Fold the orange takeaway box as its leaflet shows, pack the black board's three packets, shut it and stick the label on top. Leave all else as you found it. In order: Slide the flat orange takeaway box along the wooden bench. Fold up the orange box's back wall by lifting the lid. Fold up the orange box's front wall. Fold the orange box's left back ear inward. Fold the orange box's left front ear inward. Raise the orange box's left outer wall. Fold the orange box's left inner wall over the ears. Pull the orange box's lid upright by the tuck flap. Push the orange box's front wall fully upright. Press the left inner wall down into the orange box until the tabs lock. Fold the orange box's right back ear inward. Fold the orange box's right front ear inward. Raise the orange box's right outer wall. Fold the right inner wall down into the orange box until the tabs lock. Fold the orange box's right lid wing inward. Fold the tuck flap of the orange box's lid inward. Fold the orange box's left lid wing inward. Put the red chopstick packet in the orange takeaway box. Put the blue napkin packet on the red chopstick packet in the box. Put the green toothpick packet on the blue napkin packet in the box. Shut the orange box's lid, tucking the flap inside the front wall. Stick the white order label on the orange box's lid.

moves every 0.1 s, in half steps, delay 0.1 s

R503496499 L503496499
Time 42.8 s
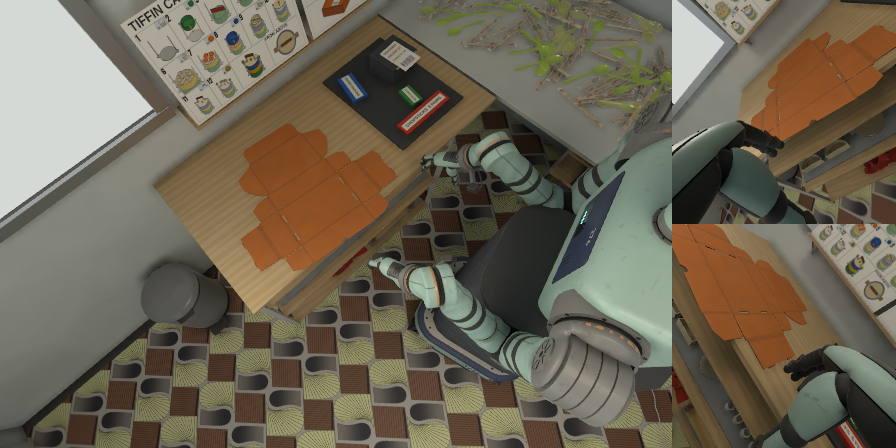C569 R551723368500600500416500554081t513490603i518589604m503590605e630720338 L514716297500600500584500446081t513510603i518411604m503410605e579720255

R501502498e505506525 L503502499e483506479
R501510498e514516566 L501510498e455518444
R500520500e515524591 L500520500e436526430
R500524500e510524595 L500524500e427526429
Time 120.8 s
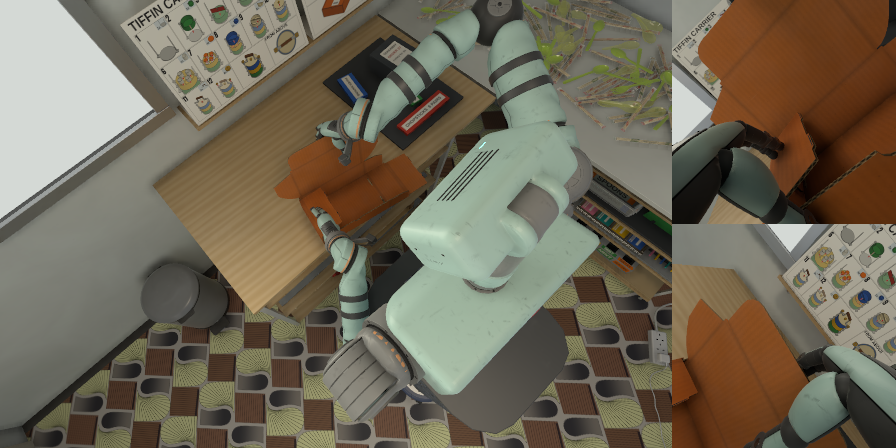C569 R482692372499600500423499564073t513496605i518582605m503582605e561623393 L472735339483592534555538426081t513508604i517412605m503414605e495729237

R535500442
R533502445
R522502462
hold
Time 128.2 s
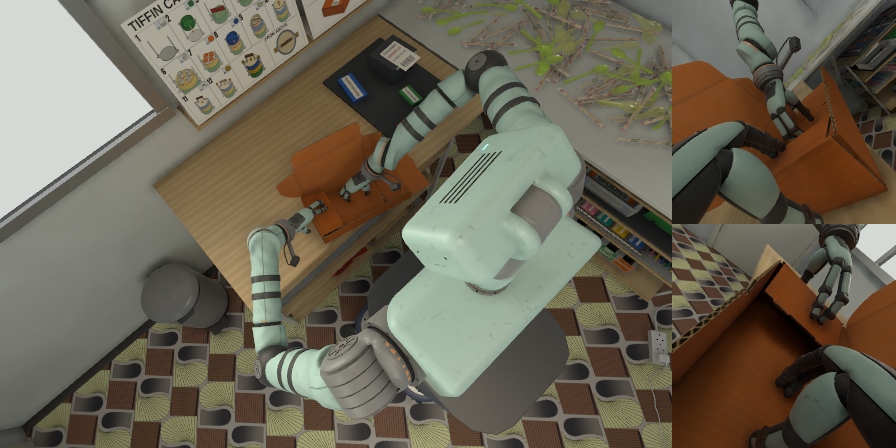C569 R493749366500600500404500473046t512506605i518565605m503563605e569662398 L463740344526592528439539431071t513498606i518416606m503414606e447711246

Rt501503500m500504501 L494502524513532484500
Rt501505500i500506501 L495502523512528486500t500498500i500503500m500503500
Rt501507500 L495500518509522487500t500497500i500504500m500504500
Rt501508500i500505501 L494500513507518490500t500496500i500504500
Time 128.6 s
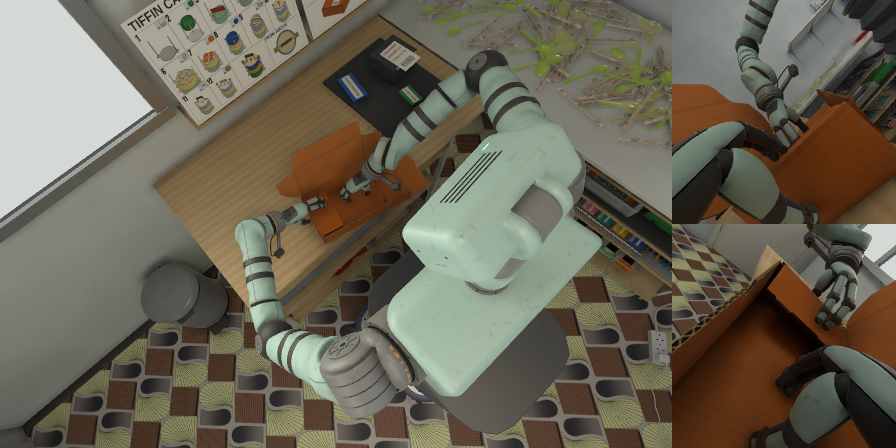C569 R494749366499600500404500472046t512506605i518565606m503565605e569662398 L462740349543585529430552451063t513494605i518419606m503417606e447708260

Rt501510500m500502501 L495502508503510495500i500504500m500503500
Rt501511499i500504500 L498500503501502498500t499497500i500504500
Rt501513499i500503500 Lt499496500m500502500
Rt502514499m500501501 Lm500502500
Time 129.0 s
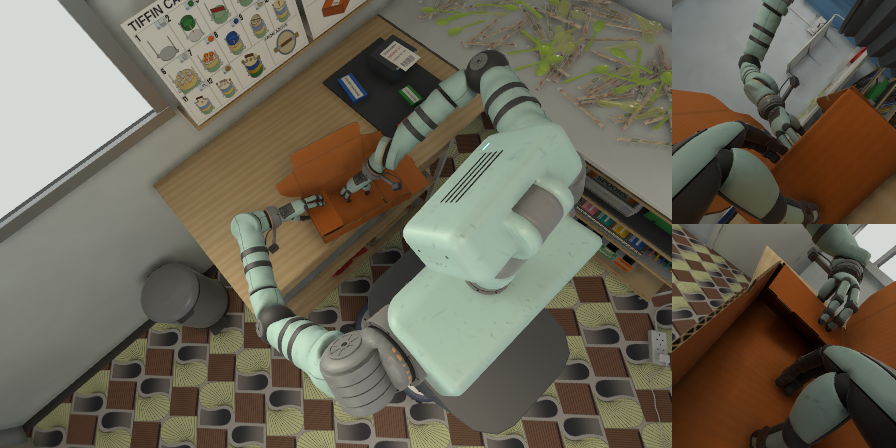C569 R494749366499600500404499472046t512507605i518566606m503565606e569662398 L462740351552581528429559461058t514492605i518422606m504421605e447706267

Rt502515499i500502500 L498502499499500502500t499495500
Rt502515499m500500501 L503500492497500512500
Rt502514499i500501500 L505500484494500524500t499496499i500504500m500502500
Rt501513499 L504502486493500529500m500503500
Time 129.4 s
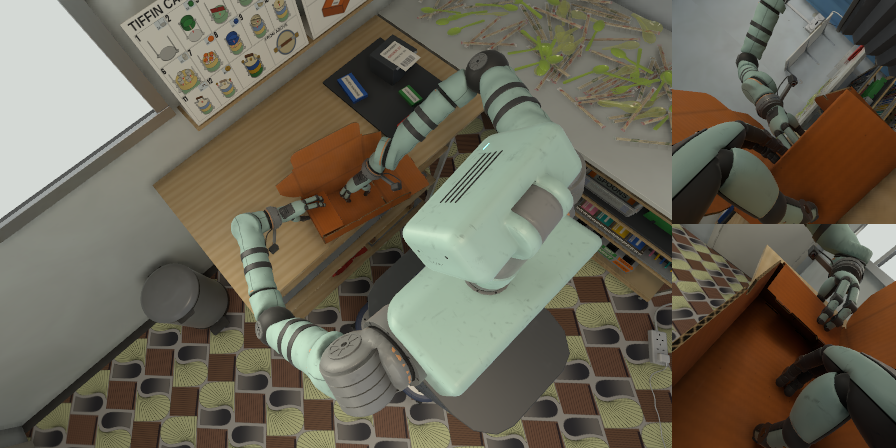C569 R494749366499600500404499472041t513512604i518566605m503565605e569662398 L462740350548583527427555460055t513490605i518423606m504422605e447707265

Rt501512499i500500501m500500501 L501506491492498531500t500496500i500506500m500504500
Rm500499501 L499508494494498532500t500497500i500506500m500504500
Rt501508499i500499500 L499508497496498531500t500496500i500506500m500504500
Rt501506499 L498504499497498519500t500497500i500506500m500504500
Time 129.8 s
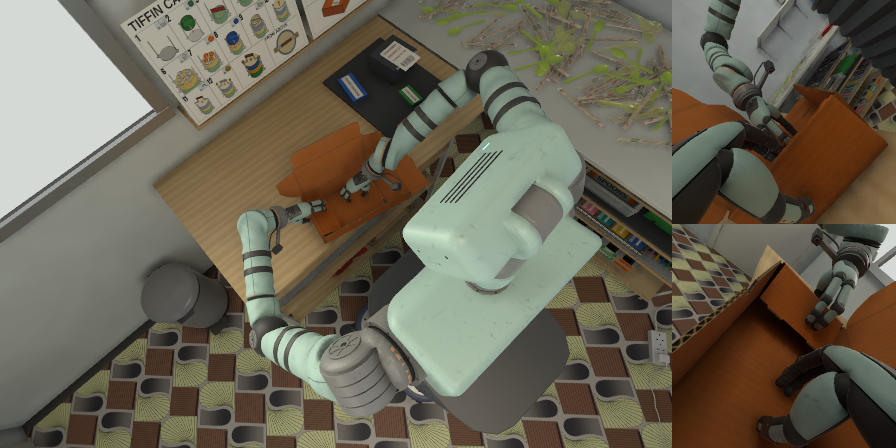C569 R494749366499600500404499472033t513519604i518565606m503564605e569662398 L461742348527593524417535457048t513486605i517425606m503425605e444706260

Rt500503499 L500500500498500506500t500496500i500506500m500504500
Rt500501500i500499500 L499500502i500506500m500504500
Rt500499500m500500501 Lt500497499i500506499m500504499
R504520501501500496500t500498501 Lt500497499i500507499m500504499
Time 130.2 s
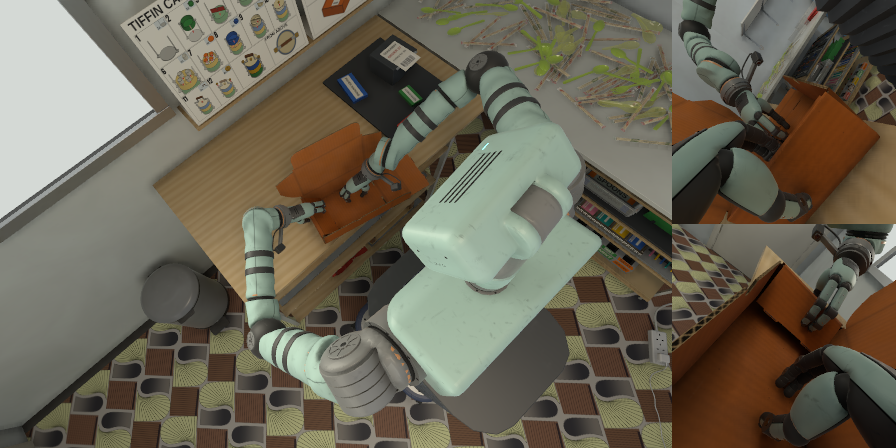C569 R493749366499600500404499472030t514522603i518564605m503564605e570662398 L461742348518596523414527456041t513482605i517429605m503429606e443705259

Rt499497501 Lt500497499m500504499
Rt499496501i500499501 Li500506500
R500498500500500500500t499495501 L500498500t500498500i500506500m500503500
Rt499494501 Lt500498500m500503500
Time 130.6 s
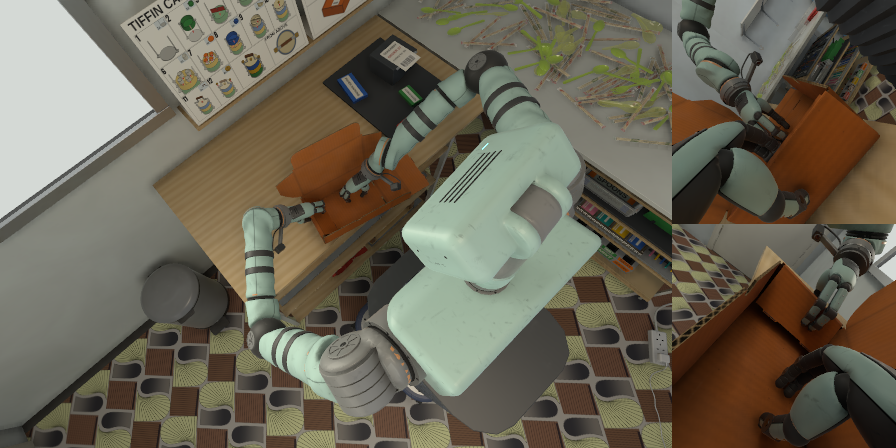C569 R493749366499600500404499472030t514521604i518564605m503563605e569662398 L461742348518596523414527456035t513479604i517431605m503432605e443705259

Rt499495501i500499500 Li500505500m500503500
Lt500497500i500505500
Rt499495500m500501500
R503502499i500500499 L501500498501500503500t500496499m500502500
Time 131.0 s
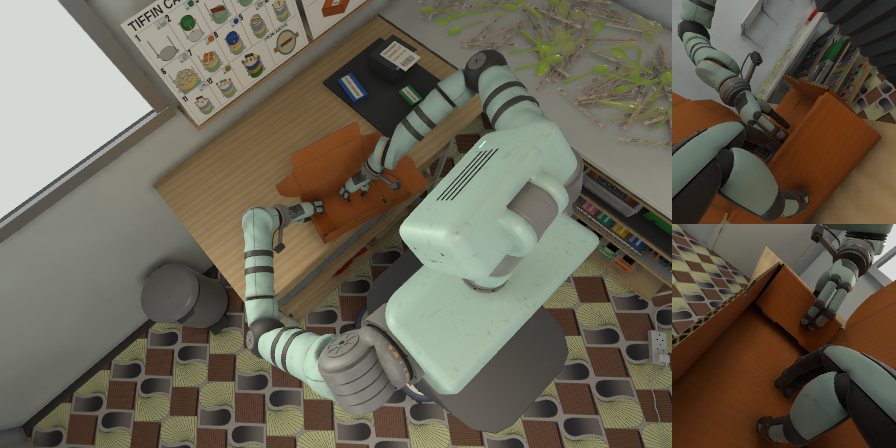C569 R493748366499600500404499472033t513518605i518563606m503563606e569662398 L461742348518596523414527456033t513479604i518433605m503434605e443705259

R506510499501500498500t499494500 L501502498500498514500t500494499i500506500m500503500
R506518499501500496500m500501500 L501504498500496526500t500493499i500507500m500503500
R507518500 L502506497502496530500t500493499i500507499m500504500
Rt500494501 L502508497505496529500t501492498i500508498m500504499
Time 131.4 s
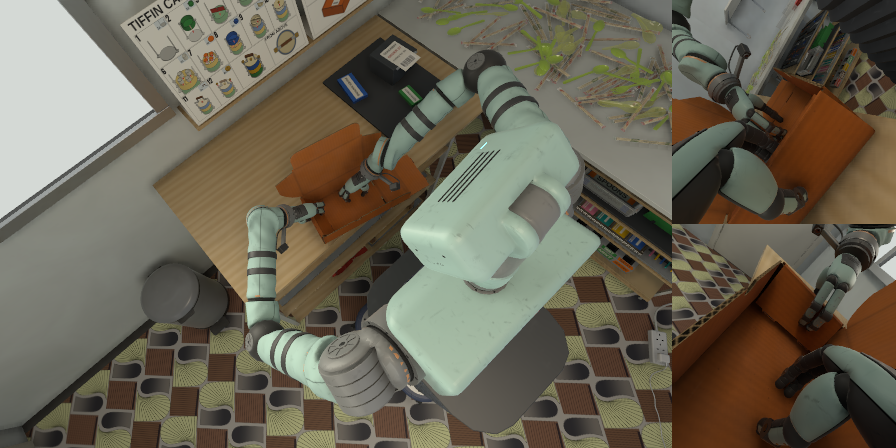C569 R493749366500600500404500472034t513517604i518563605m503563605e569661398 L461743348508597523413518455028t513476604i518436606m503436605e443705258

L502510497509496530500t501491497i500508498m500505499
Rt500493501 L502508497511496527500t502491497i500507499
Ri500501501 L501504498507496514500t502491498m500503500
Rt500492501 Lt502490498i500508499
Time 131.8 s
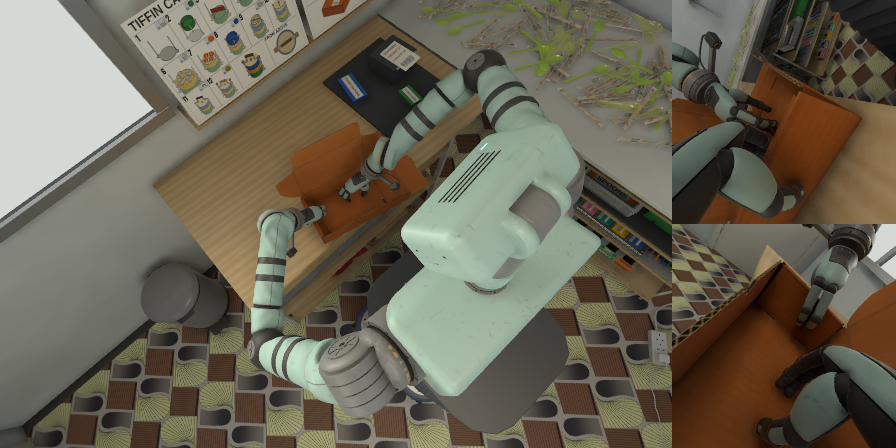C569 R493749366500600500404500472034t512517604i518563605m503564605e568661398 L460744347485594530412501452020t513472603i518440604m503440604e443707254

L500502500499500502500t502489497i500509499m500504500
Rm501501501 Lt502487496i500511498m500505499
R507518500501500498500t500491501 Lt502485495i500512498
Lt503484494m500505498
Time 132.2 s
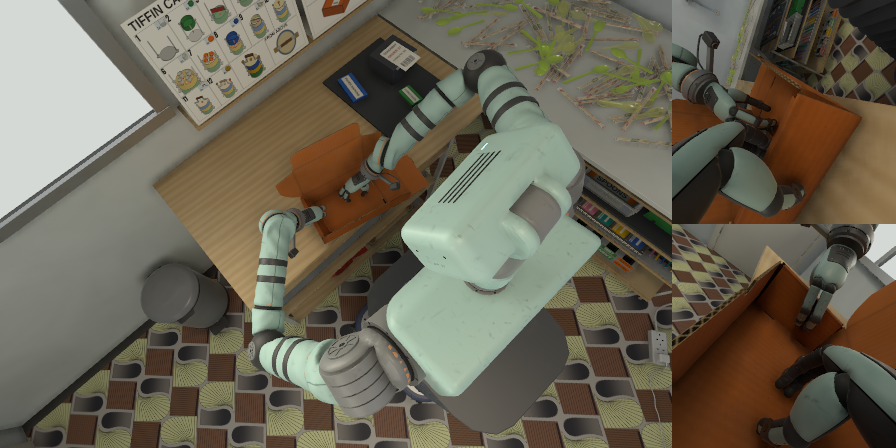C569 R493749366500600499404499472034t512517604i518563605m503563605e568661398 L460744347484594530412500452019t513472603i518440605m503441605e444707253

Lt503483494i499513497m500506498
Rt500490502
Lt503481492i499514496
L499502502
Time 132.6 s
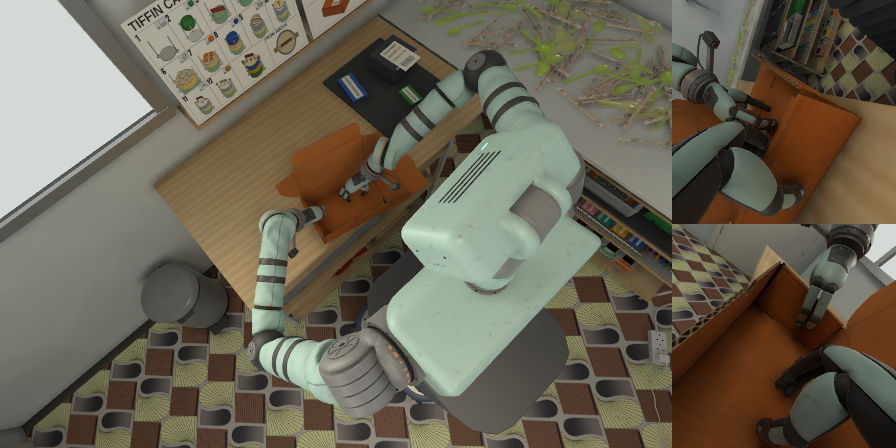C569 R493749366500600500404500472033t512517604i517563605m504563605e569662398 L461744347484594530412500452018t513472603i517441605m503442605e444707253

Rt501489501m500501501 L499498502t504479491i500515496m501506498
Rt501488500
L500496500t504477490i500517495m500508497
Rt501488500
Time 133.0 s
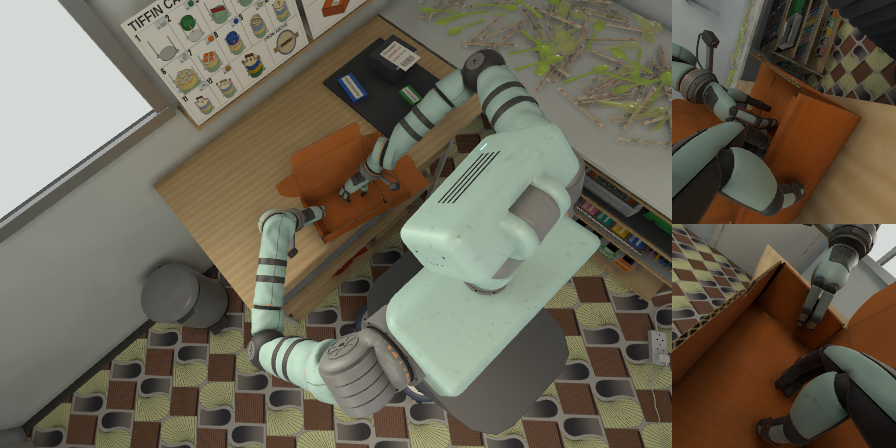C569 R493749366500600500404500472034t512517605i517562605m504563605e568661398 L460744347484594530412500452017t513471603i517441605m504442604e443707253

Ri501503500 L502496501t504475488i500518494m500509497
Rt502488500m499502500
Lt504473487i499520494m501509497
Rm499503501
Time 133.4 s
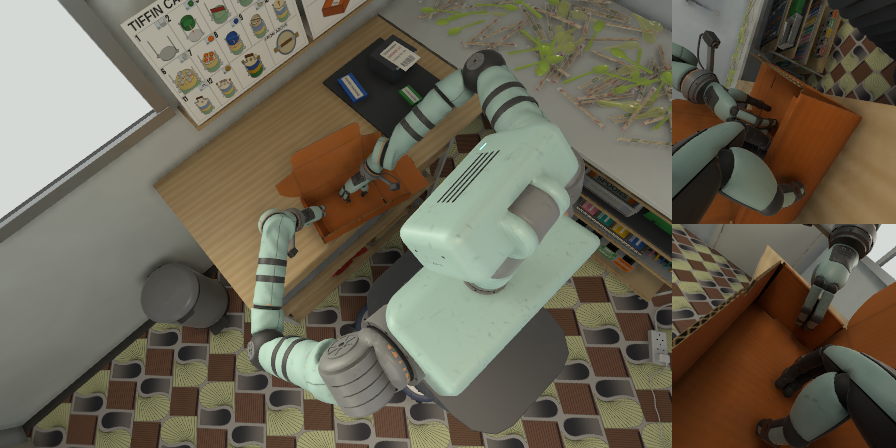C569 R493749366500600500404500472034t512516604i518563605m504563605e568661398 L460744347484594530412500452016t513471603i518442605m504443604e443707253

Rt502487501 Lt504471485i499520493m500510497
Ri501503501 L502496501t504470484i500520493m500510497
L503494502
hold
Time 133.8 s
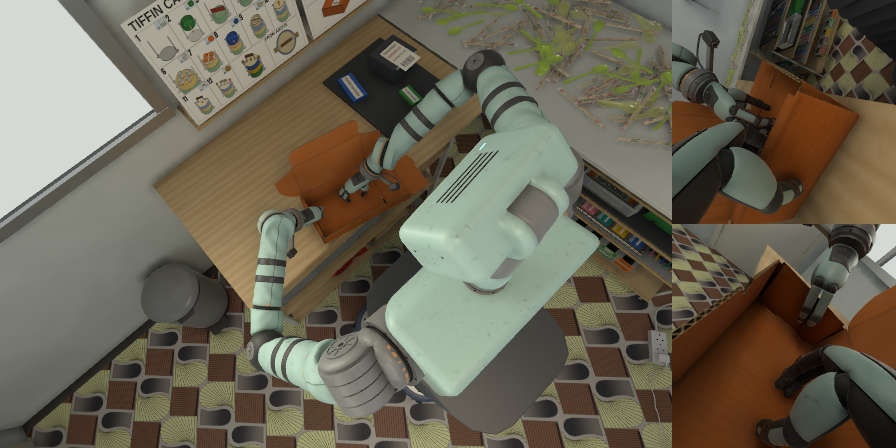C569 R493749366500600500404500472035t512515604i518562605m503563605e568661398 L460744347483594530412500452005t514466602i517450603m504449603e443707253

Ri500505501 Lt504473485m500506498
Rm500504501
hold
Ri500506501 L505498503507502497500t503477488i499512496m500505498
L503506502518506495500t502480491i499510497m500504499
L502512501527510491500t502482492i499508497m500503499
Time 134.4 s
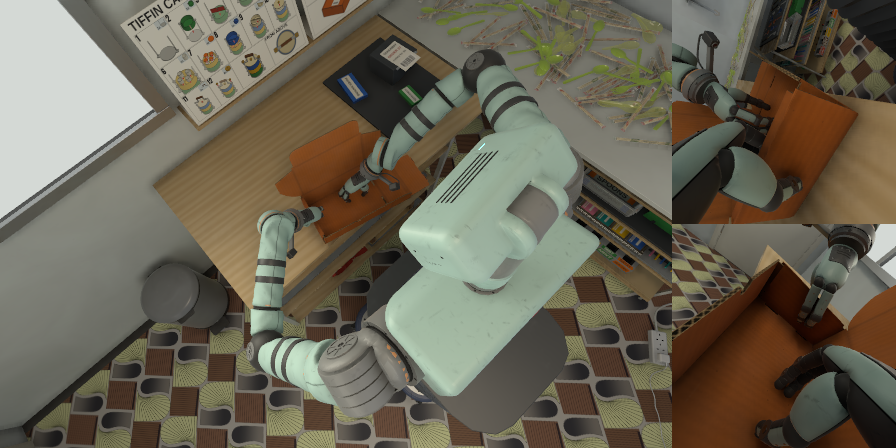C569 R493749366500600500404500472035t512515604i518562605m503563605e568661398 L460744347484594531412500452004t514466603i518450603m504449603e444707252

Ri500506501m500503501 L499518502530512491500t502483493m500502499
Rt502493500 L498524503526508493500t502484494i500507498
Rt502495500m500502501 L499522504t503485494i500507498
Rt501498500m500501501 L502518504t503486495
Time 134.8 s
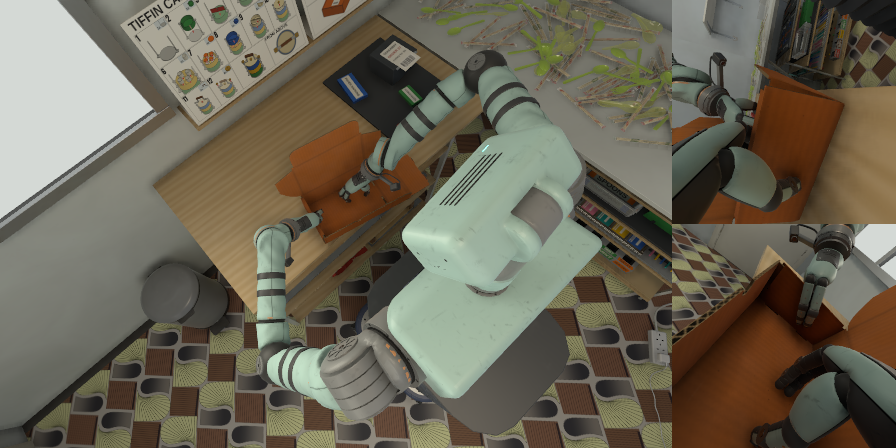C569 R493749365500600500404500472042t513509605i517563606m503565605e568661398 L459745347492587549410515460004t513466602i517449604m504448604e448712246

Rt501500500i501506500 L502518504t503487495
Rt501501500 L502520504i500509497
Rt501502500m500500501 L502522504
Rt501504500 L501524506i500508497
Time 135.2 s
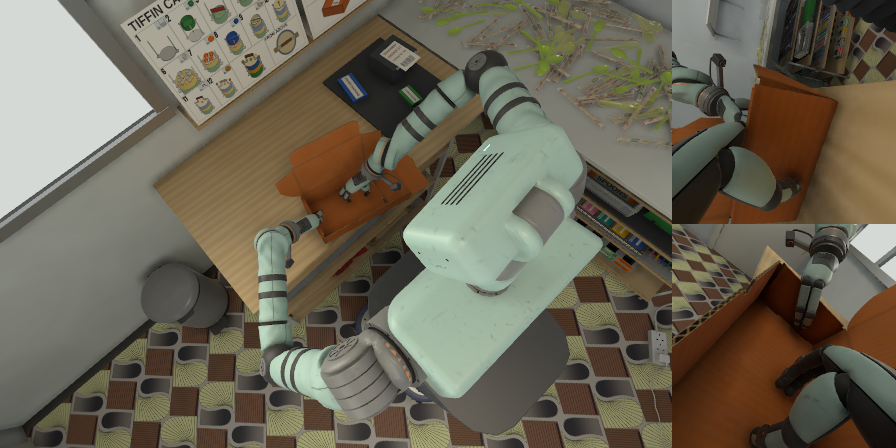C569 R493749366500600500404500472044t513508605i518565605m503566605e568661398 L459747347493585552410517460005t512466603i517449604m503448604e449712246

Rt500505500m501499501
Rt500506500i500502501
Rt500507500m501498501
Rt500508499m501497501
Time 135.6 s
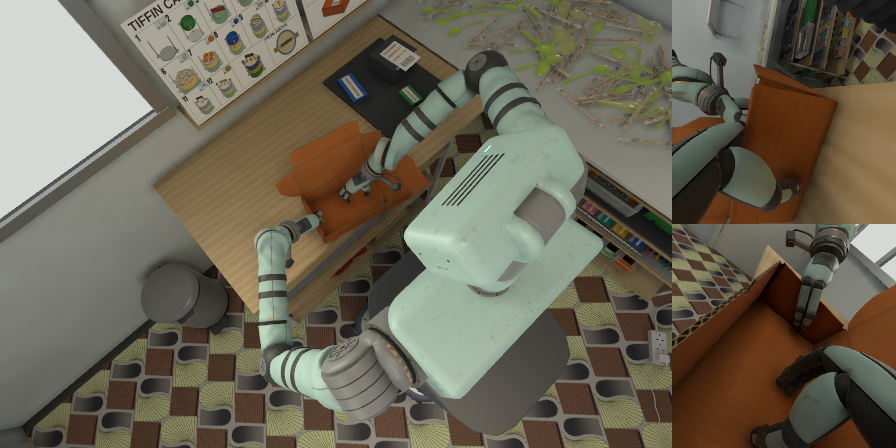C569 R493749366500600500404500472045t513509605i518566605m503566605e569662398 L459747347493585551410517460005t511466603i517449604m504448604e449712246

Rt500509499i500501500
Rt500510499
Rt500509500i500499500m501496501 L498500503500500500500
Rt500510500
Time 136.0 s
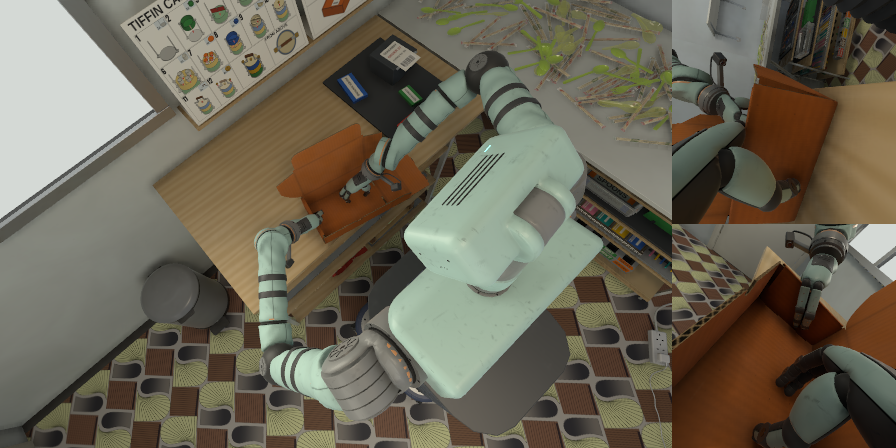C569 R493749365499600500404499472042t513511604i518566606m503566606e569662398 L459747347493586551410517460005t511466603i517450604m504448604e449712246

hold
Rt500511499i500499500m500496500 Lt502488495
Rt500512499 L500498500500500500500
Rt500512498i500498499m500495500
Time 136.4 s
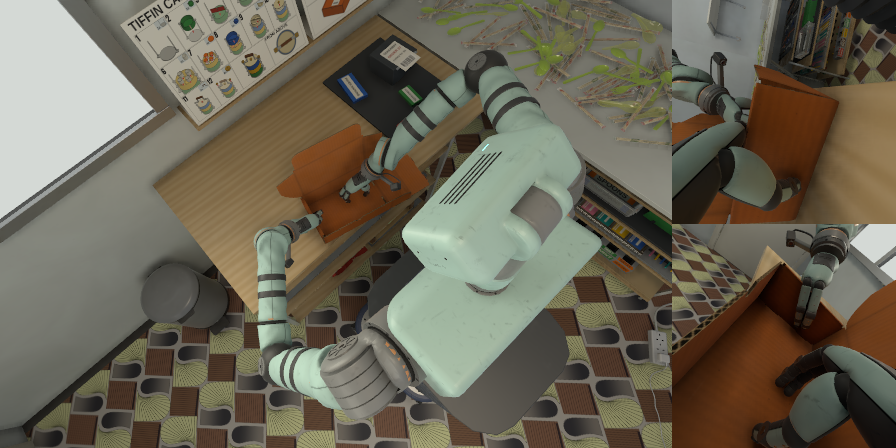C569 R493748366500600500404499472040t513512605i518565606m504565606e569662398 L459747347493586551410517460005t512466603i517449604m504448604e449712246

hold
Rt499509499i499498500
Ri499498500
L500498500500500500500
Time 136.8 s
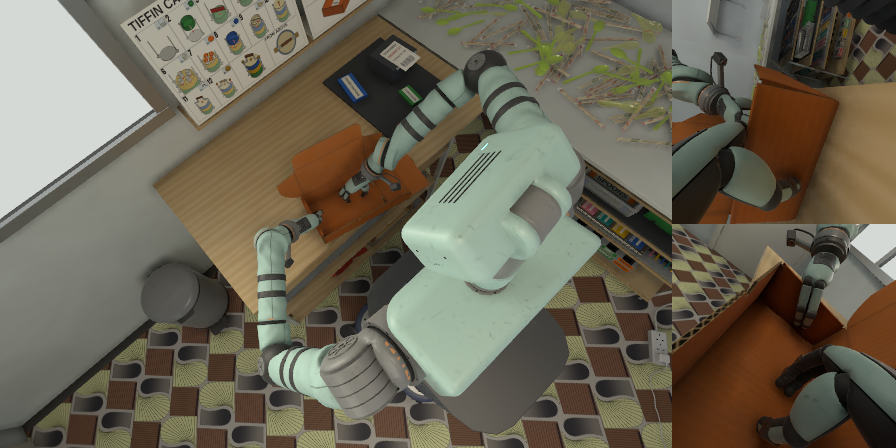C569 R493749365499600500404499472033t513519604i518564605m503564605e569662398 L459747347493586551410517460005t512466603i517449604m504448604e448712246

Rt499504499m501495500
Rt499503500
Rt499502500
R505508503t499502500 Lt501493497i500505498m500502499
R505482503t499501500 Lt500499500i500501500m500501500
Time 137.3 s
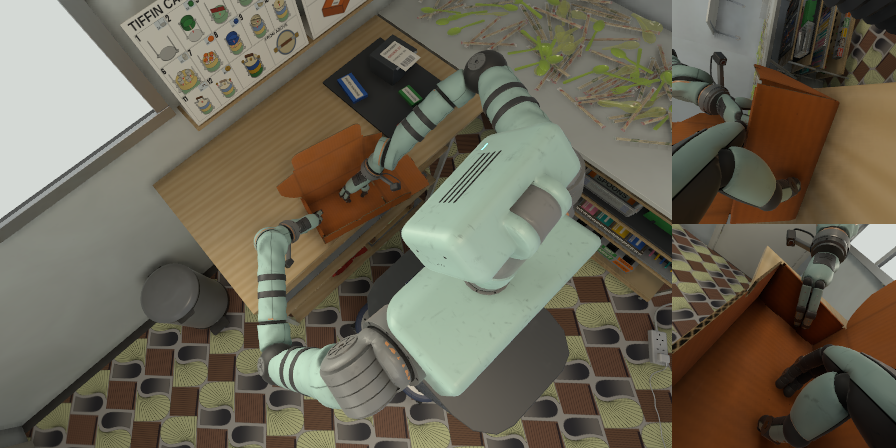C569 R493749366500600500404500472031t513520604i517564605m504563605e569662398 L459747347493586551410517459005t512466603i517449604m504448604e448712246

R514460504499500502500t499499500 L502500501501500503500t500501500i500499500m500499500
R533454507496498509500t500496500m499501500 L506502502498496511500t500502500i500499500m500498500
R551460514496496514500t500495500i500501500m499503500 L509502501495494516500t500502500i500498500m500498500
R558464517495496516500m499504500 L508498503496494514500t500502500i500497500m500497500
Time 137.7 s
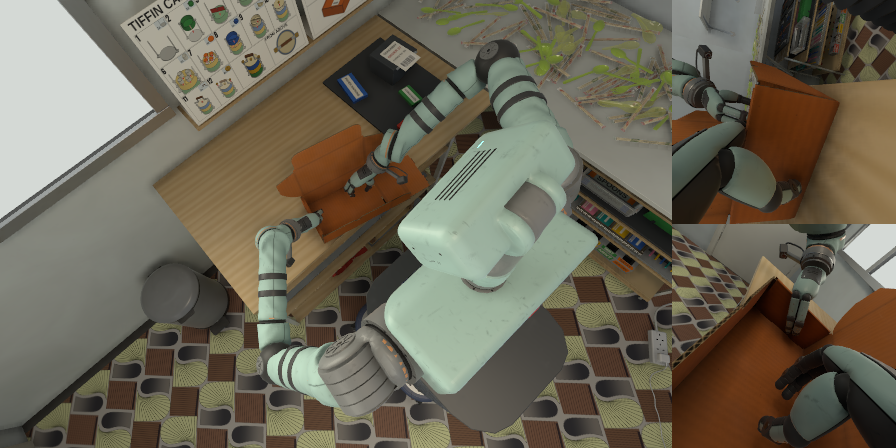C569 R496743367497600499404497471030t512519604i517563605m504560605e575657400 L459747347490586550410513458008t512467603i517447604m504446604e448712246

R557468518494496517500 L506486502496494509500t501511500i500492500m500492500
R557470523494496517500 L504464501495494508500t501515501i500490500m500491500
R556476524494496517500 L500446500490492505500i500492501m500494501
R554486531494494517500 L500440500483490496500t500508501i501497501
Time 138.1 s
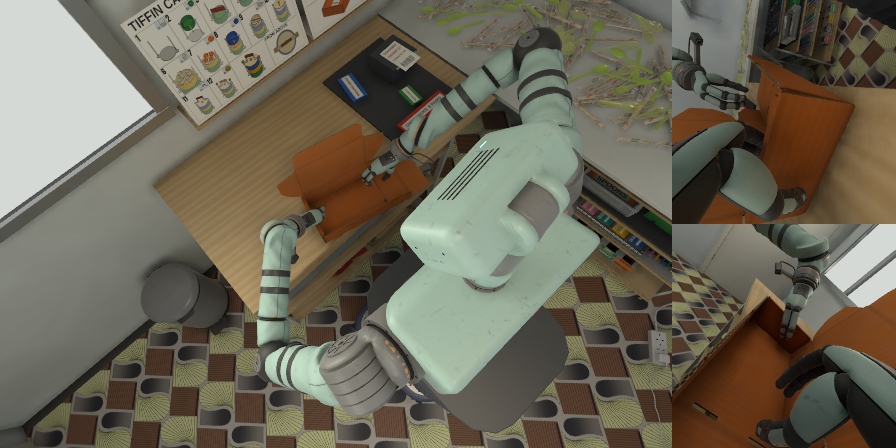C569 R510734372482598494407481469036t512515604i517564605m503564605e592651400 L460741348479587544412503453028t512479604i517438605m503438604e447710247

R553494537494494517500 L500442500477490487500
R552500541491496518500 L499448502472490481500
R551502543491496518500 L513462509469488478500
R550502544492496519500 L548486522468484476500t501501500
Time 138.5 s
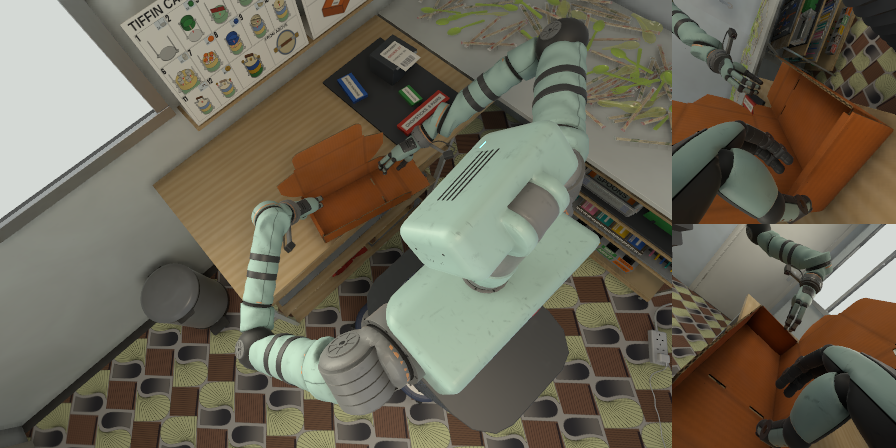C569 R522733381468594487412466467036t512515604i517564605m503564605e602645398 L460730348485596525416502445035t512484604i518437606m503437605e438702254

R548504543492496519500 L573510531468484479500e520500572
R543504547491496518500 L575536532473486483500
R527504551492496516500 L558558524482488488500
R500504555495498516500 L535576513492494495500
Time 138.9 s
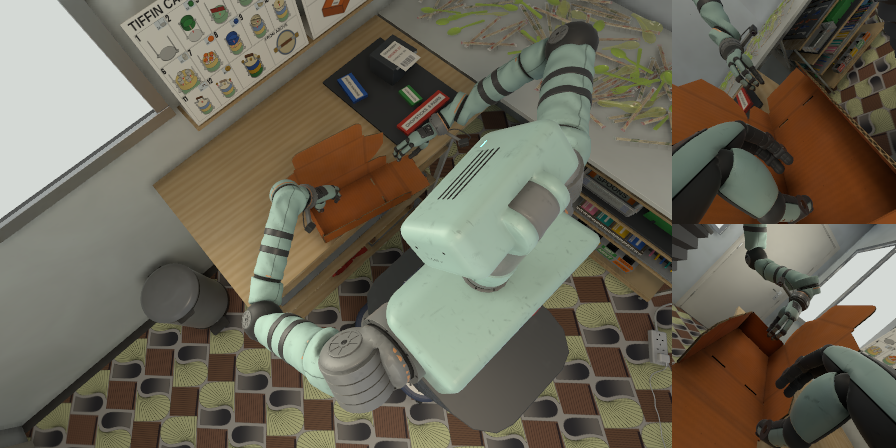C569 R532734392456588481419452466036t512515604i517564605m503564605e607646396 L475735354498600502423500436036t513485604i518437606m503437605e441700268

R480504556496500514500 L516576505
R469504554495500511500 L506550499
R472504544496500509500 L502524497
R485502519 L501514498
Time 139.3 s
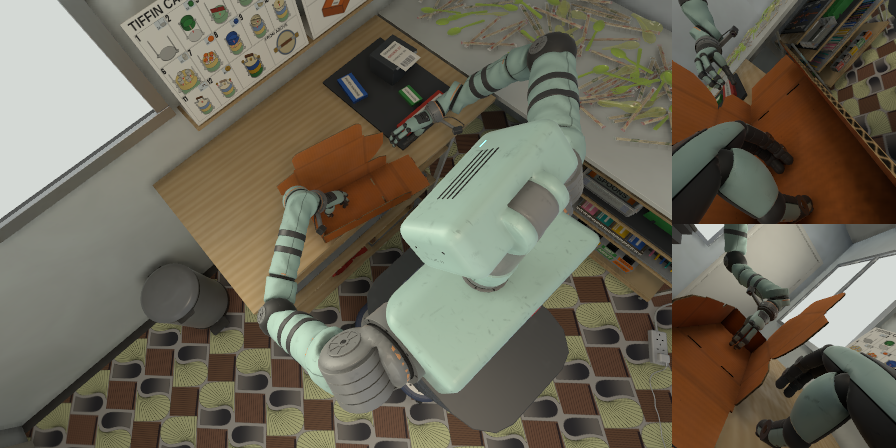C569 R527736404448582477425443468036t512515604i517564605m503564605e601653398 L479749355500600500424500435035t513485604i518437605m503437605e448706270

R496498502 L499518497500500500500m500499500
R498498499500502500500 Li500498500
L498518496i500497500
Lm500498501
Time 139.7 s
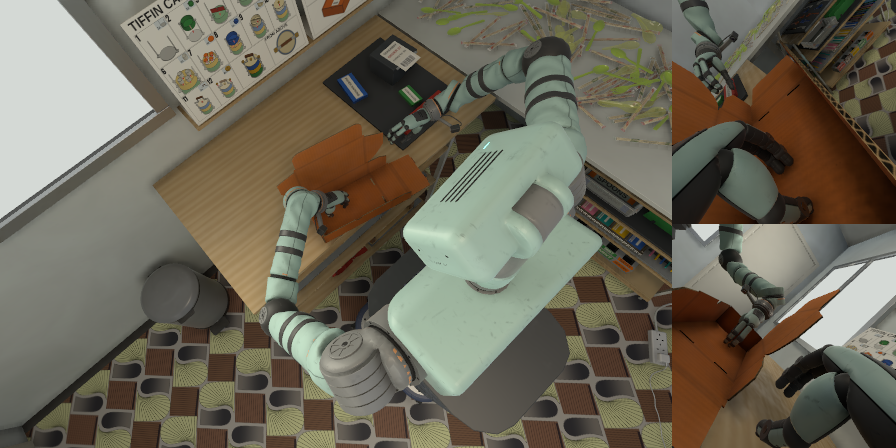C569 R526736406446581477426441468036t512515604i517564605m503564605e598656398 L479749355500600500425500434036t513486604i518439605m503438605e449706270

Lt500498501i500496501
hold
Li500496501
R497496501 Li500495501m500498501
hold
R497498501 Lm500497501
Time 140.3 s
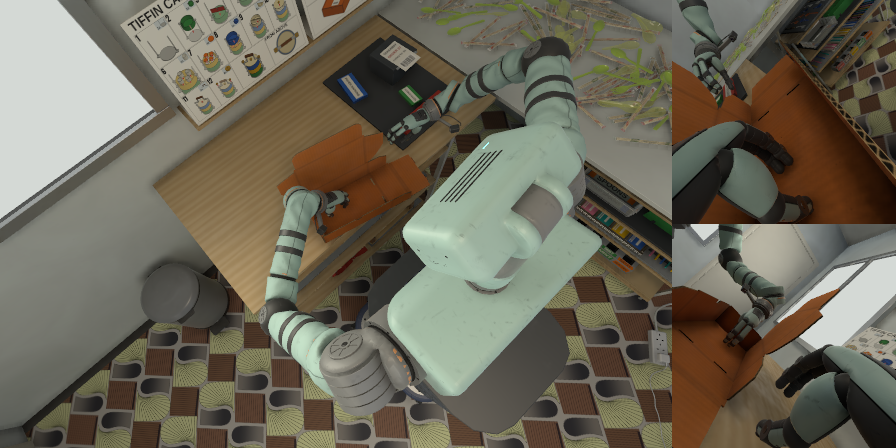C569 R526736406446581477425441468036t512515604i517564605m503564605e598656398 L479749355500600500424500434035t513485605i518438605m504437605e449706271

Li500495501
Lt500498500i500494501
hold
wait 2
R478518490498502503500 Li499494501
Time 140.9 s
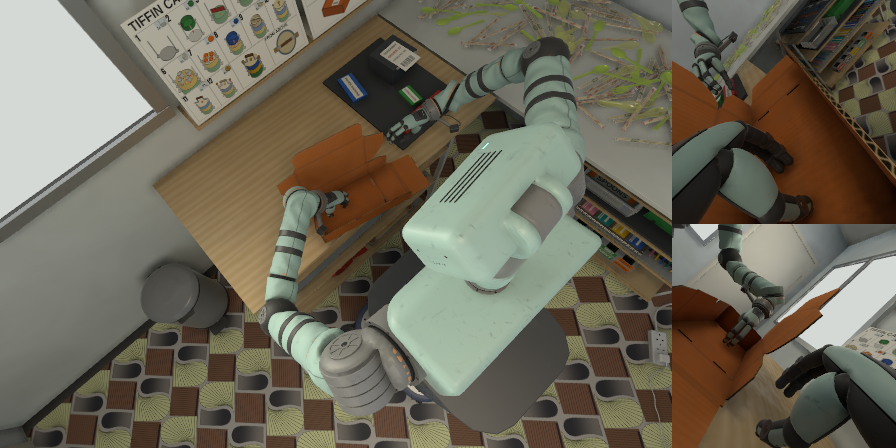C569 R526736406446581477425441468036t512515604i517564605m503564605e598656399 L479749355500600500424500435035t513485604i518438605m504437605e449706270

R457538482497502505500 Li499493501
R446534477499502504500
R448522471e467522500
R482508455502502497500
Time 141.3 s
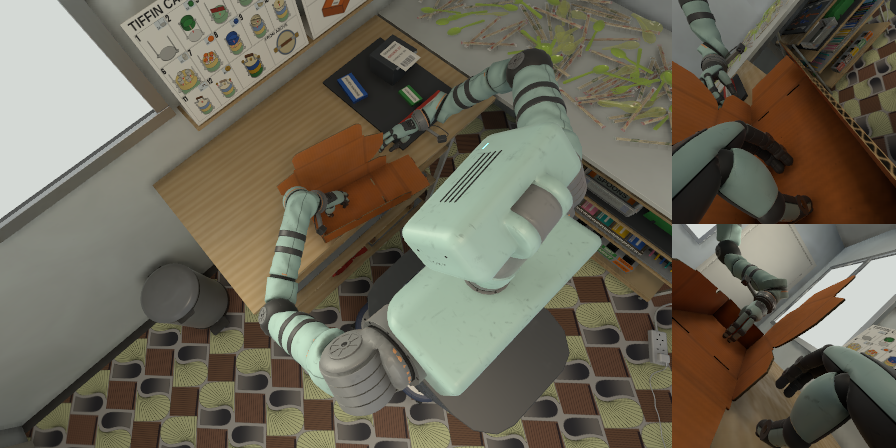C569 R516743402443579476427439470036t512515604i517564605m503564605e593663399 L479749355500600500424500435035t513485604i518438605m503436605e448706270

R518496440503504492500 Lt500499500i500492500
R522492433505504489500
R510492430504504486500i501500500
R487490432506508483500 Lm499498501
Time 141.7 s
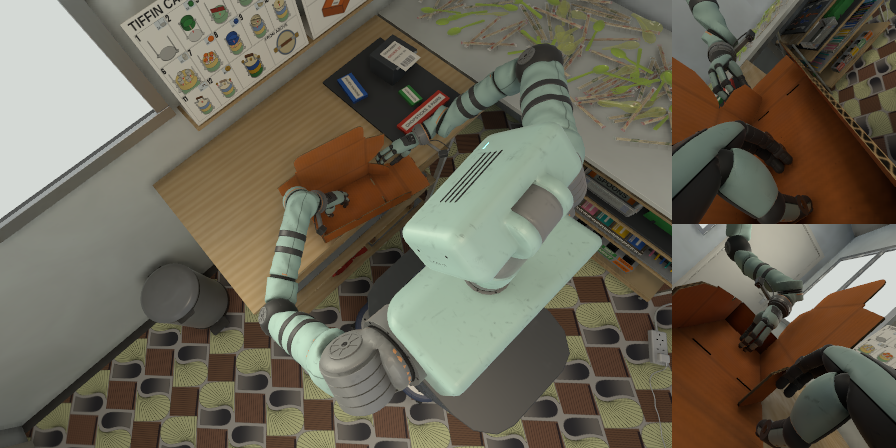C569 R518743390447583480423443471036t512515604i517564605m503564605e597660398 L479749355500600500424500435036t513485604i518436605m504436605e449706270

R467490438508512481500 Lt500499501i500494501
R464494457506512480500
R465496477505512482500
R466496483504512483500 Lm500498501
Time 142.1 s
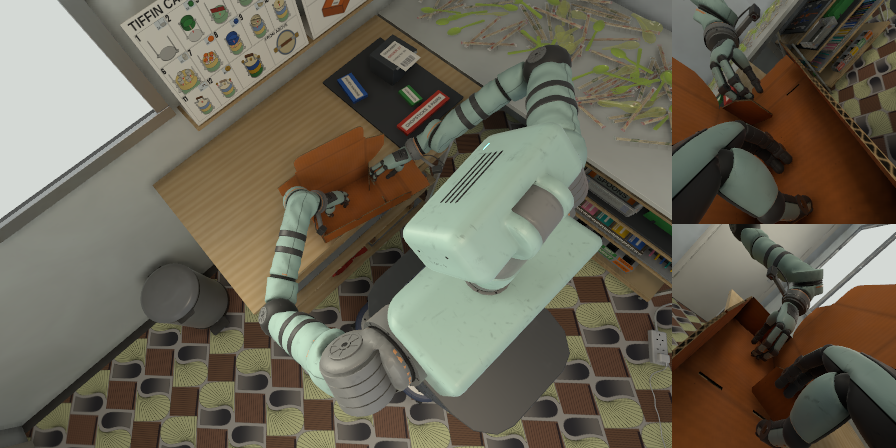C569 R512742378460591489412458476035t512515604i518563605m503563605e601660398 L479749355500600500424500435036t513484605i517435605m503436605e449706271

R466496475503508485500 Li500495500
R465496487504516483500e543636442
R456496512505534482500m501501501e513634437 Li500496501
R455496521505538484500m501501501e482596455
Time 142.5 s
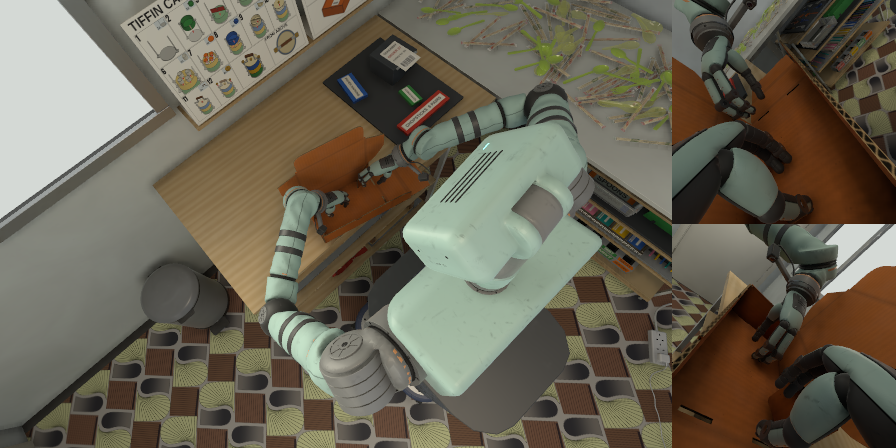C569 R505741373470595493407469482035t512515604i518563605m503563605e607681390 L479749355500600500424500435037t513484605i517434605m503436605e449706271

R471496515503524492500
R504498505501500503500m500502500 Li501498500
R544500495500472514500 Lt500500499
R569498493499462521500m499502500 Li501499500
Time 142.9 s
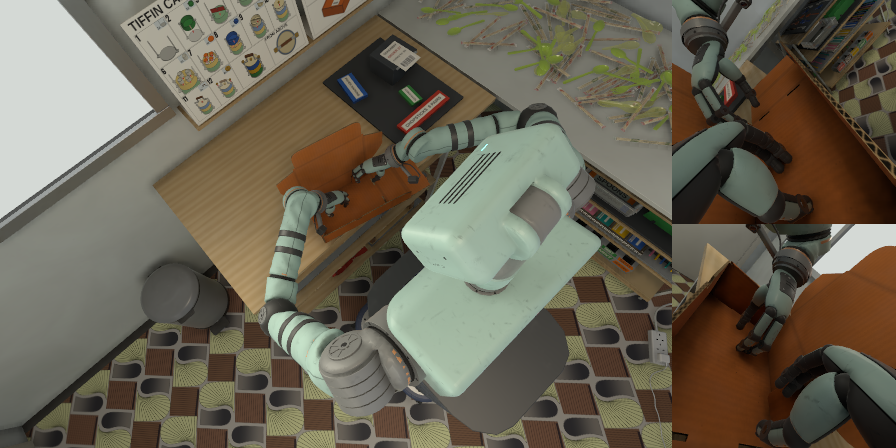C569 R503741375474596497404474493036t512515604i518563605m504563606e606692384 L479748355500600500424500434037t513485605i518434606m503436606e448706271

R568496513498478518500e544424517
R559496527497494512500m499500500e565498471 Lt500499500i501500500m500498501
R556494520497496512500e570532448 Lt500498500i500501500m500500501
R574492508498502513500m500499500 Lt500493500i500504500m500502500
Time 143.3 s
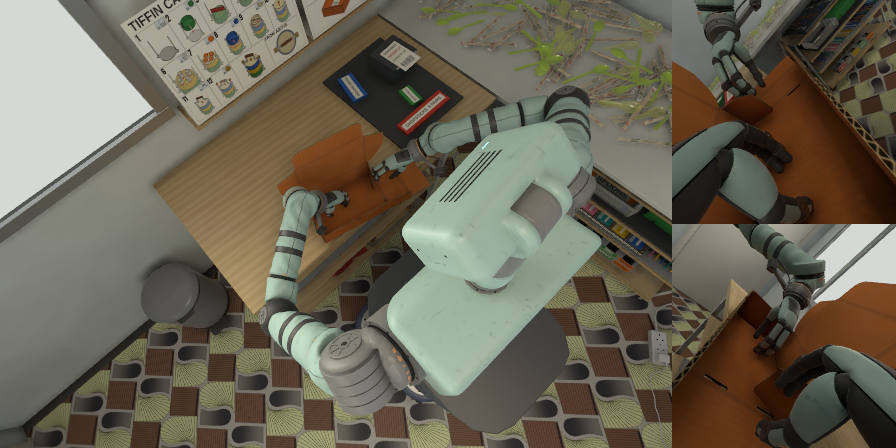C569 R517741378463592491410462480036t512515604i518563605m503564606e618680386 L479749355501600501425501434038t513486604i518435605m504437605e449706270

R591492492499514516500 Lt500489499i500507499m500503499
R596496474498520518500 Lt500488498i500508499m500503499
R593500460497522519500 Li500507499
R574508438497522515500 Lt501490499
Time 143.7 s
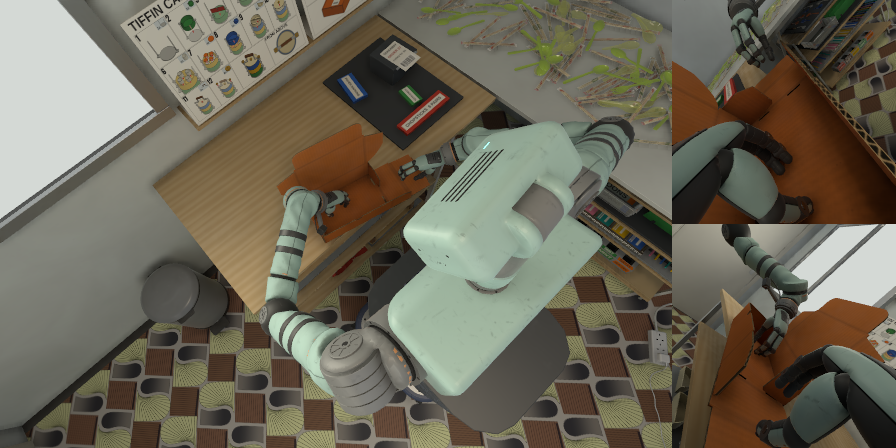C569 R536739374451587494414450490036t512515604i518563605m503564606e639685366 L479749355500600500425500434034t513484604i518436605m504439604e449706271

R549514417500522512500e554522370 Lt501496500i500505500m500499501
R499514418500516507500e518524425 Lt500499501i500504501
R452514435499508504500e482526502 Lt500501501i500503501m500498501
R442506483e469516551 Lt500502501i500503500
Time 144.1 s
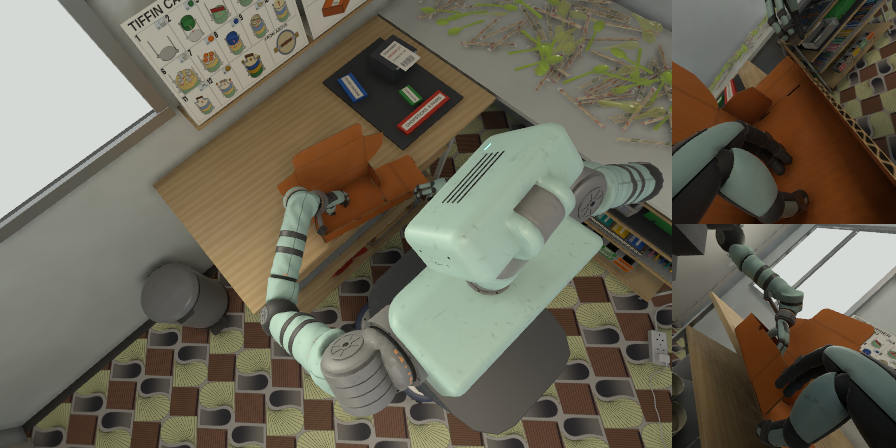C569 R543742360444583501417444501036t512515604i518563605m504564606e650691341 L479749355501600501425501434029t512479603i517436605m504439605e449706271

R454500534 Lt501503501i500502500
R454496551 Lt500504501
R447494544 Li500501500m500498500
R436492525500490493500
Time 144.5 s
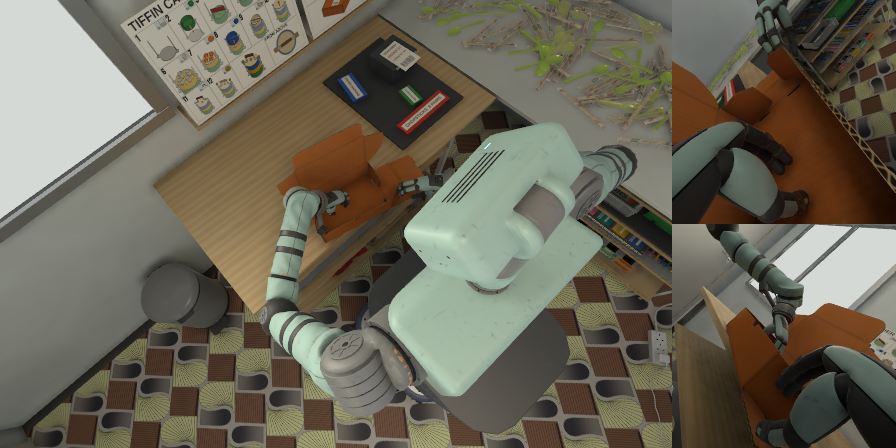C569 R531743364443582501418443502035t512515604i518563605m504563605e642693354 L479749355501600501425501434030t512480604i517437605m504439605e449706271

R430492509500476481500
R441492499502468475500
R453492491504464472500
R462492478506460473500 Lt500504500
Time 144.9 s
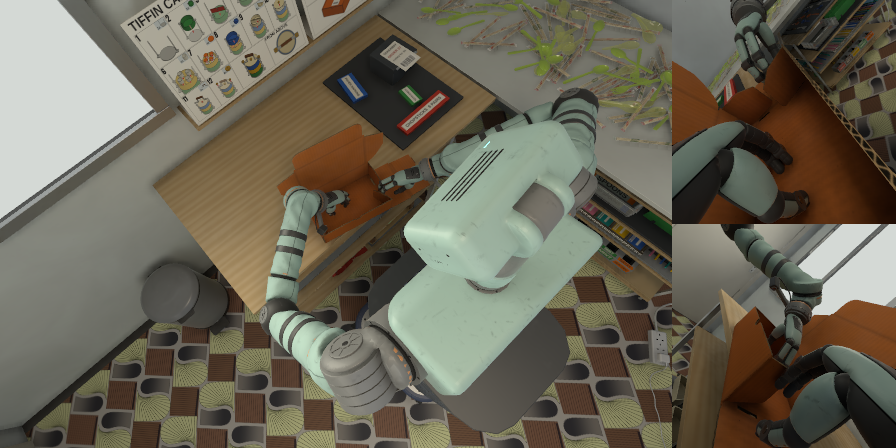C569 R519742366452588494413452489035t512515604i518562605m504563606e622680384 L479749356501600500425501434030t513480604i518437605m504437605e449706270

R469492470506458476500i500502501
R477494466510456478500
R484496466510456480500 Lt500504501
R492496476507468486500
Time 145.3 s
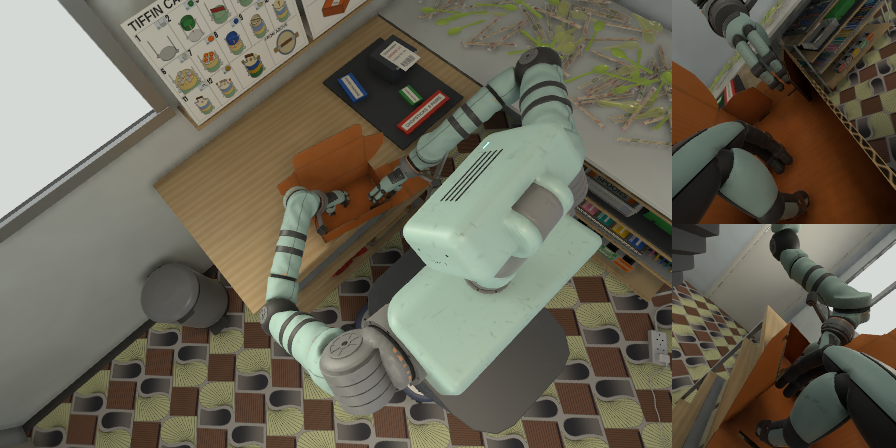C569 R512741359474596487415471456036t512515604i518564606m504563606e597662398 L479749356501600501424501435031t513480603i518437605m504438605e449706270

hold
R505498508496510502500
R510500528491532513500
R520500539491542521500
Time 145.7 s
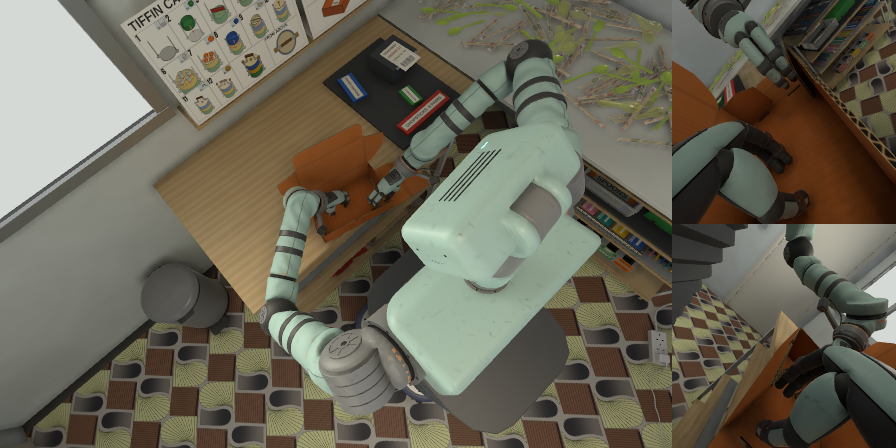C569 R512741358478597486417474451036t512515604i518564606m504563606e591658399 L479749356501600501424501435031t513480603i518437605m504437605e449706270

R530500539493544522500
R526500526496532517500i500501499
R511500512i500500499
R501498503
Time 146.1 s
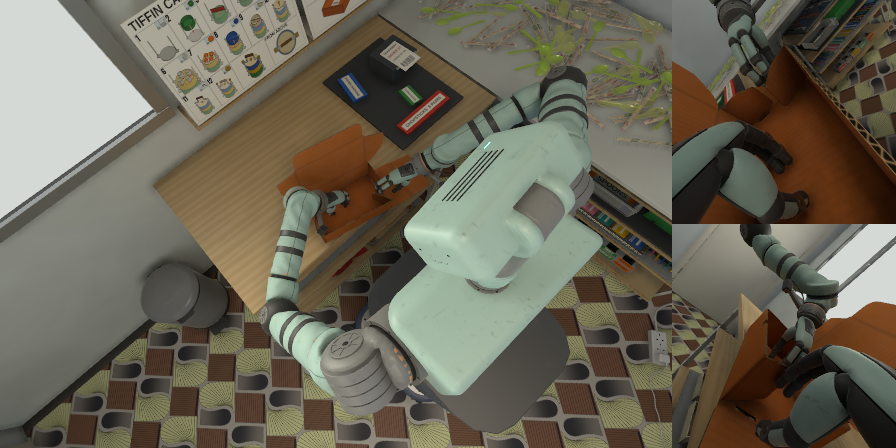C569 R517741366461592490411460478036t512515604i518564605m504563606e613671392 L479749356501600501424501434031t512480603i517437605m504437605e449706270

hold
hold
R533490515497504505500t500495501i500504501m500505500
R569482533496506509500t500490501i500511501m500510500
